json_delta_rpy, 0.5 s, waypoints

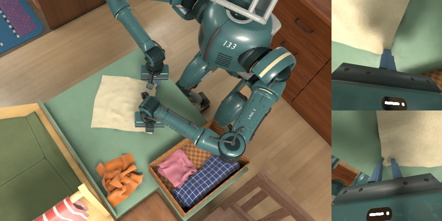R 323 -100 14, 0 0 -100, 82 -58 0, 24. L 459 54 13, 0 -1 -100, -80 60 0, 0. Base. Camera 734 437 1212, -28 -31 -91, -79 61 4

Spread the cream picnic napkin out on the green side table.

{"right": {"position": {"x": -0.2, "y": 0.1, "z": 5.4}, "rotation": {"roll": 0.0, "pitch": -0.1, "yaw": 0.0}}, "left": {"position": {"x": 0.1, "y": 1.0, "z": 4.0}, "rotation": {"roll": 0.1, "pitch": 0.1, "yaw": 0.0}}}
